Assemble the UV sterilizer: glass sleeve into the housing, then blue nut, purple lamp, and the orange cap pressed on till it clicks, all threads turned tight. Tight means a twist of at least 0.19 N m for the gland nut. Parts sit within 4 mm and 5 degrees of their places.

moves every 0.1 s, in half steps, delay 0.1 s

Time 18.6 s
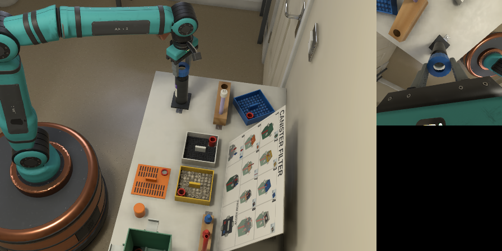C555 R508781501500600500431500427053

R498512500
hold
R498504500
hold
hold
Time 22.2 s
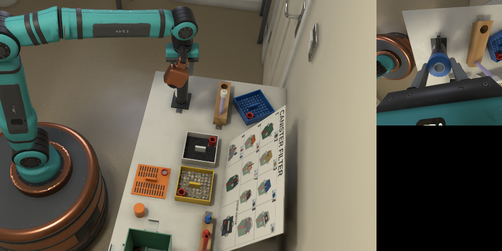C555 R508785501500600499600500492053

R498502500502650500500
R498502500502642500500
R498502500500604500500
R498502500500560500500
hold
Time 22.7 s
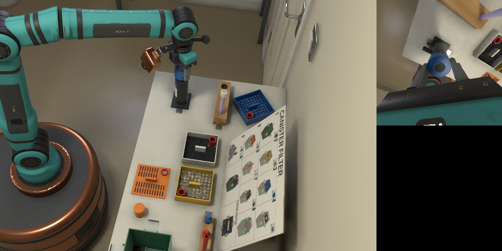C555 R508785501500600500550500414053

hold
hold
hold
R498498500
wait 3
R498498500500500500510
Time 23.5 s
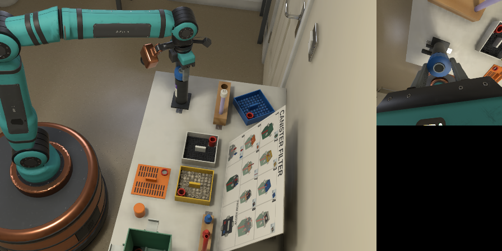C555 R508785501500600500541500409053

R498498500500500500509
hold
hold
R498498499500484500500
R498498500502440500500
R498500500502398500500
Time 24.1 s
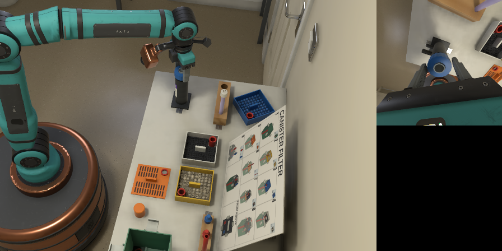C555 R508785501499600500542500409062

R500498500500366500500
R500498500500354500500
R500496500500350498500
R498496500500348498500
R498496499500348498500
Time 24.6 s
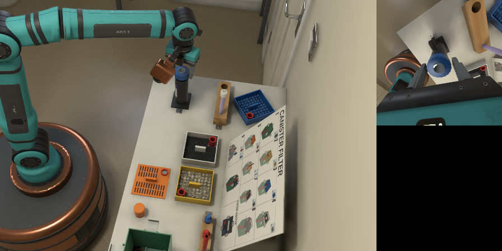C555 R509786501499600500592501460062

R498498499500348500500
R498498499500348500500
R498498500500348500500
R498498500500348498500
R498498500500348498500
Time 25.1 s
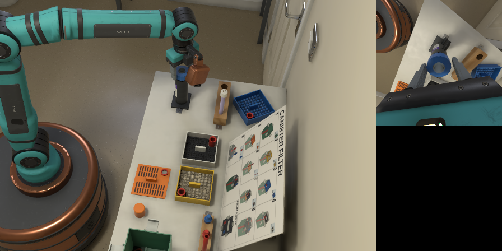C555 R509786501500600500574501567062

R498498500500348500500
R498496499500348500500
R498496499500348500500
R498498499502348500500
R498498500502348500500
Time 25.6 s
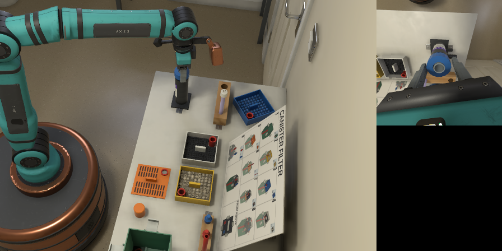C555 R509785501500600499489501599062

R498498500500348500500
R498498500500348500500
R498498499500366500500
R498498499500408500500
hold
